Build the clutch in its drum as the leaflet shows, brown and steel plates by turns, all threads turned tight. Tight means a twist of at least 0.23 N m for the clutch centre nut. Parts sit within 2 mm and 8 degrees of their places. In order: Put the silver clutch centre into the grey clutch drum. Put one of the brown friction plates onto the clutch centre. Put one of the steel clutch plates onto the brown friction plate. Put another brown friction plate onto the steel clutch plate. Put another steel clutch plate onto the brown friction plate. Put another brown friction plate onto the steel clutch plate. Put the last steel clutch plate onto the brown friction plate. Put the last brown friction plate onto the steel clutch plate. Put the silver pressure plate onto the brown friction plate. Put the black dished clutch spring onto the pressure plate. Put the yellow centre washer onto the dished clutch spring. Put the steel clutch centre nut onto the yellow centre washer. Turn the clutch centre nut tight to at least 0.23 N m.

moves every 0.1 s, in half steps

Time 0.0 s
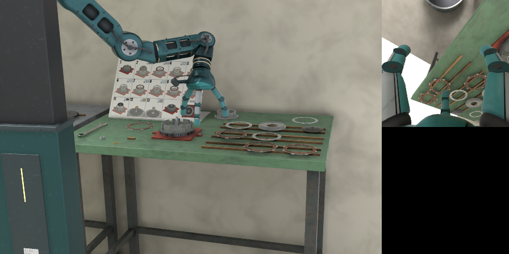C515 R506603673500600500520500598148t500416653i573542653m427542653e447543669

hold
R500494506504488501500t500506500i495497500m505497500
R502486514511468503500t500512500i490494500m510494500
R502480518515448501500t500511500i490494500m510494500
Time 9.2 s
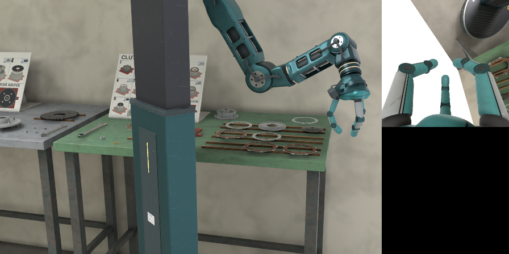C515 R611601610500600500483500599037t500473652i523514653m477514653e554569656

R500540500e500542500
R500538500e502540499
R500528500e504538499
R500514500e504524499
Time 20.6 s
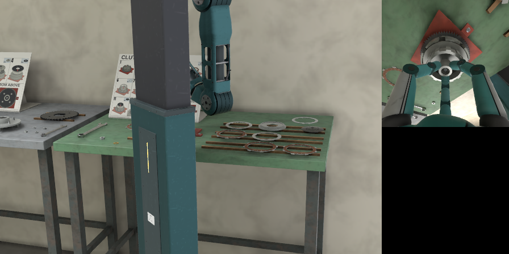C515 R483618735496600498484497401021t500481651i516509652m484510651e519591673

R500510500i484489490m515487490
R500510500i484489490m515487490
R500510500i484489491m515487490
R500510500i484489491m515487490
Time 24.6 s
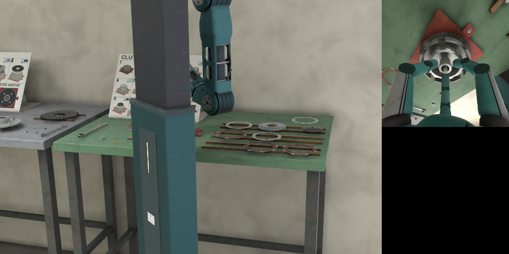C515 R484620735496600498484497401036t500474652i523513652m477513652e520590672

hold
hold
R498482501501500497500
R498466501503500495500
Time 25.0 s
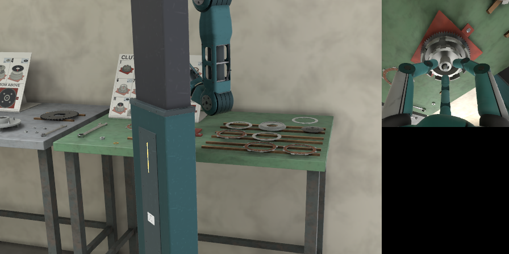C515 R483617735497600499484498401036t500473652i523513652m477513652e519591673

R500464500503500495500
R500470500503500495500
R500482500
R500494500
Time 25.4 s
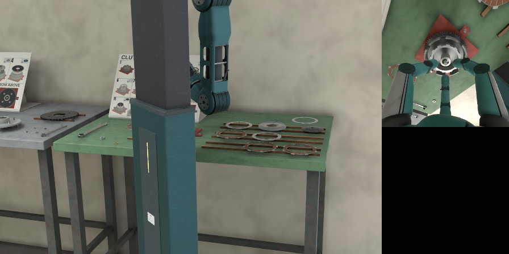C515 R483612735500600500484500401036t500473652i523513652m477513652e517591676

hold
hold
Rt500496502i503502501m497502502
Rt500483505i515508504m485509505
Rt500466505i532518504m468519505
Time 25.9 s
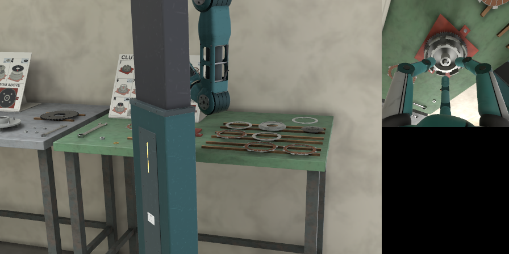C515 R483612735500600500484500401057t500462656i532518655m468518656e516591676

Rt500455500i538522500m458524499
Rt500461496i535520496m465520496
Rt500476495i522513495m479512495
Rt500489497
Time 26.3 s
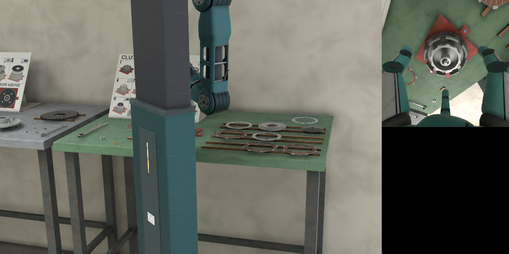C515 R483612735500600500484500401147t500418653i571541653m429541654e516591676

hold
hold
hold
R482500516t500511500i495497500m504497500
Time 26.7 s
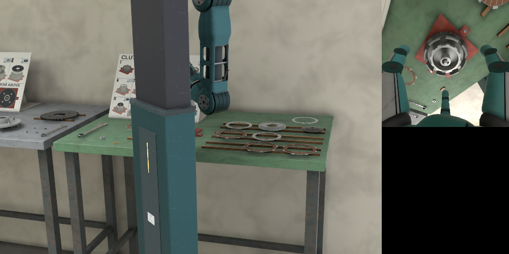C515 R483612736500600500484500401148t500415653i573542652m428542653e516591676

R461500534500498500500t500513500i490494500m509495500
R437500552t500511500i490494500m509495500
R419502569500498500500t500507499i490494499m508495499
R410502578t500505500i490494500m508495500
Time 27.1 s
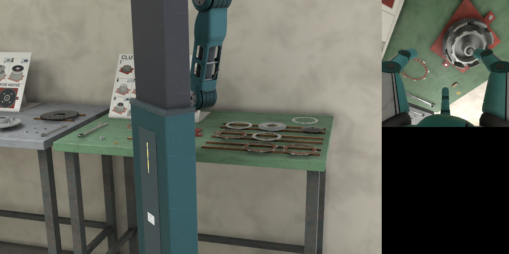C515 R468612749500600500485500401122t500430653i559534652m439535653e506589688

R408500579500498500500t500504500i496498500m509495500
R411502576t500505500i495497500m503498500
R416506572501498502500t500507500m503498500
R431516559t500498500i496498500m503498500
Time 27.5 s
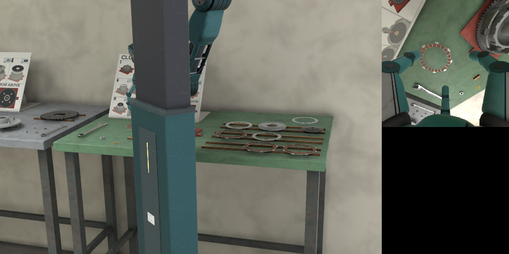C515 R449613765501600499487499401108t500437653i553531652m445532653e490582703

R447526545t500507501i486492500m515491500
R472534524t500501499i499500500m502499499
R492536507t500507500i494497500m506496500
R500524500t500500499i506504500m494504500
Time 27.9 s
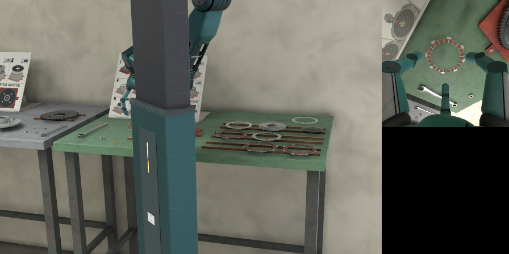C515 R444620769501600499487499401096t500441653i547527653m452527653e486579707

hold
Rt500498500
hold
R502504499500498500500
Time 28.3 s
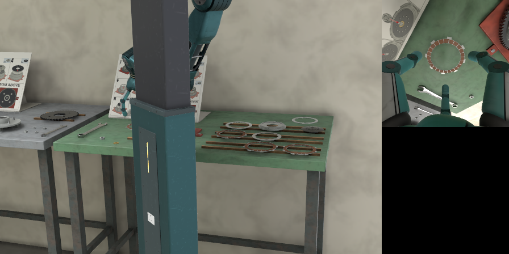C515 R444621769500600500487500401104t500439653i552530653m448530653e487580707

R501520497500494500500
R501538497500490500500
R503548497500488500500
R503550497501488502500
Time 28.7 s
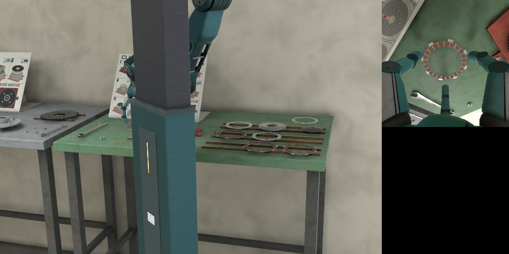C515 R445629769500600500494500400104t500439653i552530653m448530653e488581705

R501542497
R500530500502498499500
R500516500
R501510497500500500500
